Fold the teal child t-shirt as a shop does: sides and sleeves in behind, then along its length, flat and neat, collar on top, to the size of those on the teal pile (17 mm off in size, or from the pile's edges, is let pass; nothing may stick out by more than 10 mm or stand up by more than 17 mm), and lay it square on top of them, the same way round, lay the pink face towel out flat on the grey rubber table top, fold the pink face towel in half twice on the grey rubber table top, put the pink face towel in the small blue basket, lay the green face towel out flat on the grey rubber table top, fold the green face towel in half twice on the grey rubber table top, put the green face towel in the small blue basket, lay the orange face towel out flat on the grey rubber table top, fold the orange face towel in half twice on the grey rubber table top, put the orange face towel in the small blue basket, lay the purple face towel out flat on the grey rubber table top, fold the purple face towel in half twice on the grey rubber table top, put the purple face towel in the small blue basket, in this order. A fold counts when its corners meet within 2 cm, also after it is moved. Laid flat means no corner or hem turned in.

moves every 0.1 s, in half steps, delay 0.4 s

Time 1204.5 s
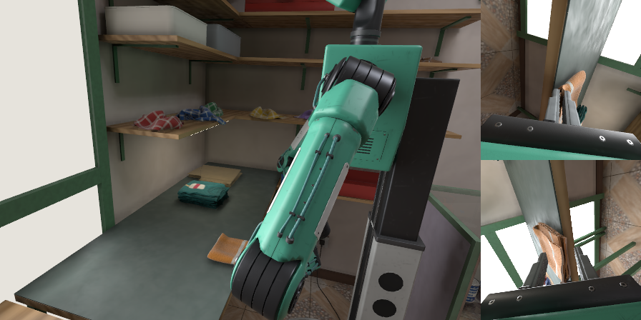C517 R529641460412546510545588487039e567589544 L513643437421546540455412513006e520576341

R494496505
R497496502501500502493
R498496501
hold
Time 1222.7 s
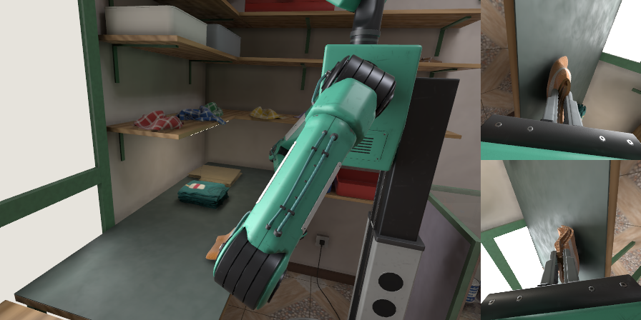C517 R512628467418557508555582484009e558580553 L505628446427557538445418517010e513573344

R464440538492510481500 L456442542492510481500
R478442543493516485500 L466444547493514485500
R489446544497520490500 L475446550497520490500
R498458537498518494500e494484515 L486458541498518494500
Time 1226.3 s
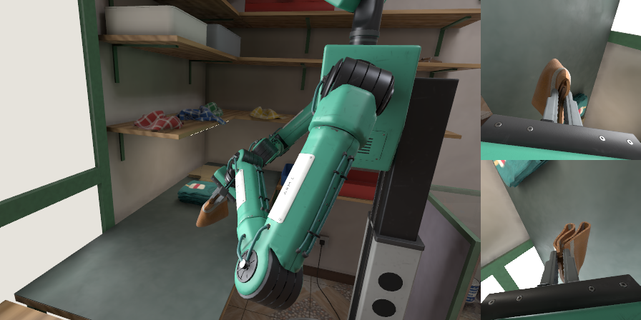C517 R497600484438578513570562465009e555571565 L486601465452577541430438535010e522584353

Re559548449
R503498500500500500500e558544445
Re559542439
R503500498e558538435
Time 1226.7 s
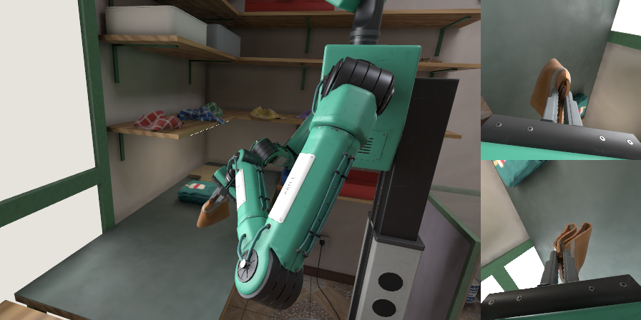C517 R497600483438578513570562465009e568583557 L486601464452577541430438535010e522584353

Re557534430
R503498500e542522447
Re519508475
hold
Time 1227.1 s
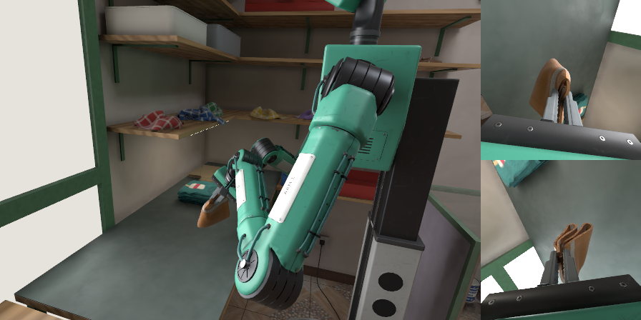C517 R497600484438578513570562465009e582593545 L486601465452577541430438535010e522584353

hold
hold
hold
hold
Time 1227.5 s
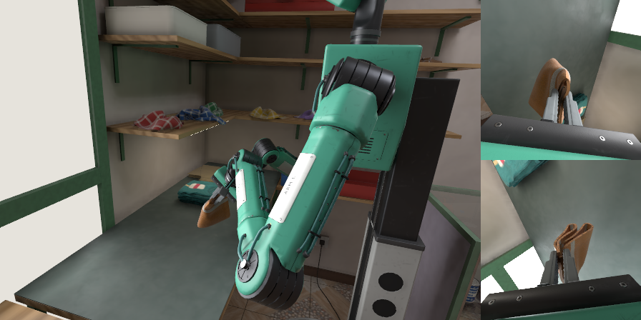C517 R497600483438577513570562465009e591598535 L486601464452577541430438535010e522584353

hold
hold
hold
hold
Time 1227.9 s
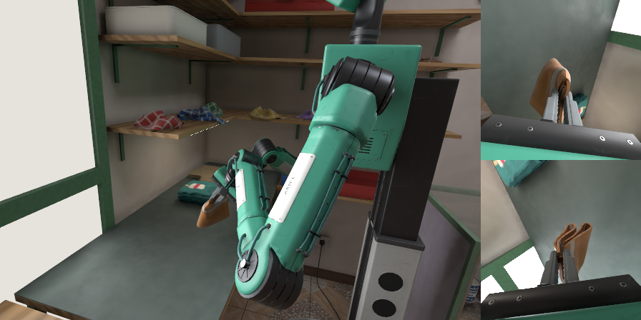C517 R497600484438577513570562465009e591598535 L486601464452577541430438535010e522584353

hold
B500499496
B500498488
B501497480
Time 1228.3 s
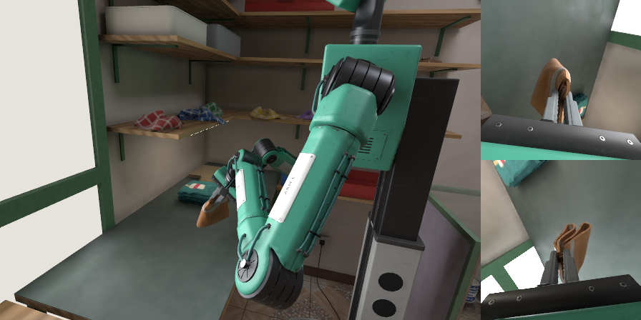C517 R497600484438577513570562465009e591598535 L486601464452577541430438535010e522584353

B501496472
R504500502500500500497 B501495464
B501494457
B501493450
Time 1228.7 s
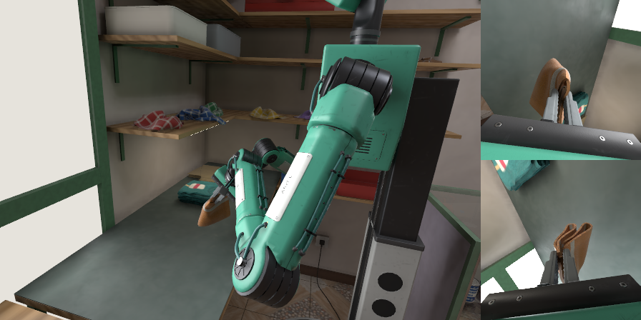C517 R497600485438577515569562464009e592598535 L487601466453577542431438536010e521584355

B501492443
B502491437
B502490432
R501498502 B501489428
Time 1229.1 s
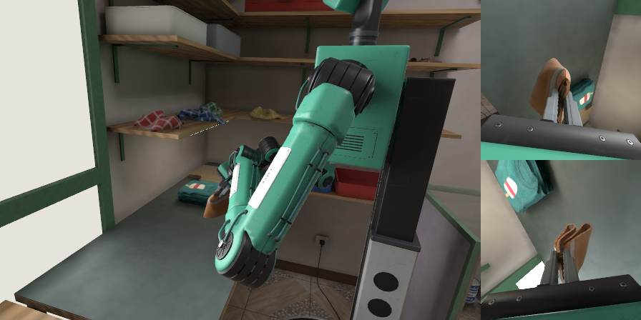C517 R504600500441577522564562456009e602598538 L490601483458577548435438544010e512584366

B501489424
B502488422
B502488419
B502488418
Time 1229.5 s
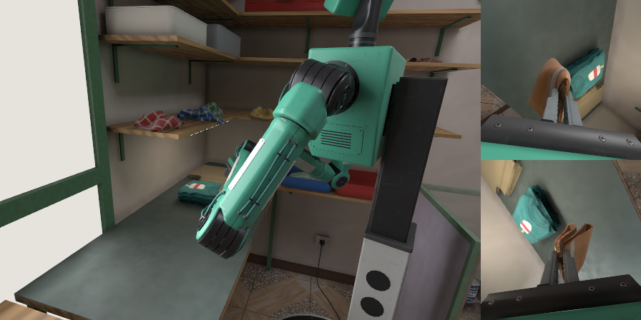C517 R517600523446577533555562444009e620598540 L501601508469577555445438556010e499584388

B502488418
B502488419
B501488420
B501489422
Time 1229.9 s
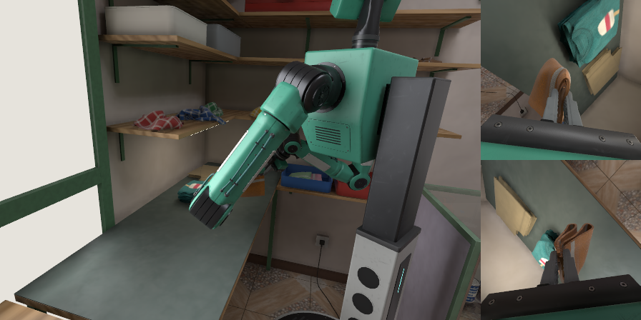C517 R539600546456577545539562432009e643598538 L520601535483577561461438568010e490584419

B501489426
B502490429
B502490434
B501491439
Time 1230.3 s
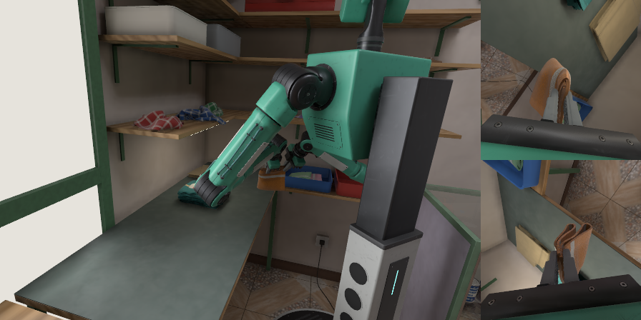C517 R567600563468577555522562425009e666598529 L546601558498578563478438575010e488584452

L500498497 B501492445
B501493452
B501494459
B501495466
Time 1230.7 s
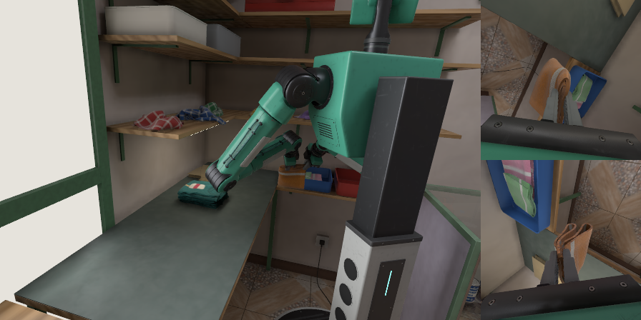C517 R590600571479577560507562422009e683598518 L569601570510577562493438578010e493584481

B501496474
B501497483
B500499491
hold
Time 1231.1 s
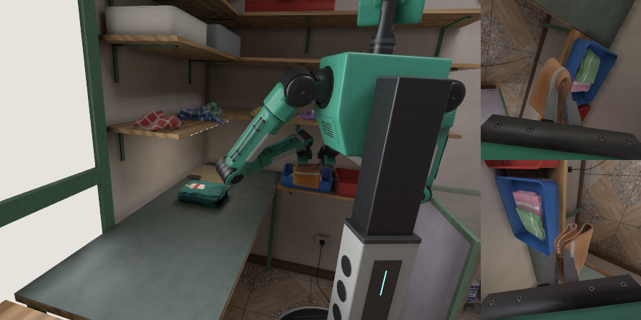C517 R610600574488577562495562422009e694598508 L588601576519577560505438578010e500584500

hold
hold
hold
hold
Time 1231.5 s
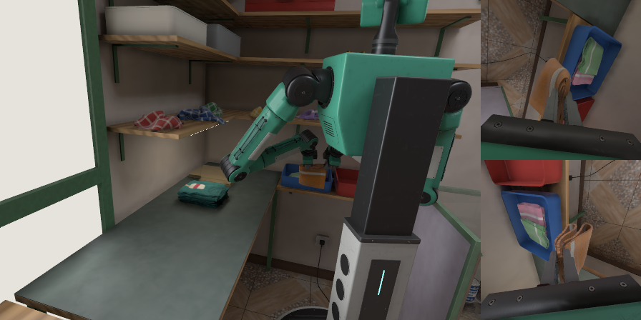C517 R618600575492577563491562422009e697598503 L596601578523578559510438578010e503584507

hold
R507492515504504499500 L506492518504502499500
R513486536509506498500 L515486542509506498500
R520484558512508499500 L520484565512510499500
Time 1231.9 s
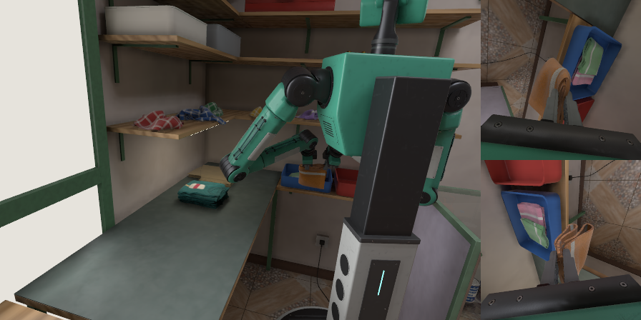C517 R617600575492577563491562422009e697598503 L596601578523577559509438578010e503584507

R525484574514510499500 L524484580514510499500
R526486579517510499500 L526486586516510498500
R525490577516510498500 L525488584518512496500
R523492578516510498500 L522492584516510498500
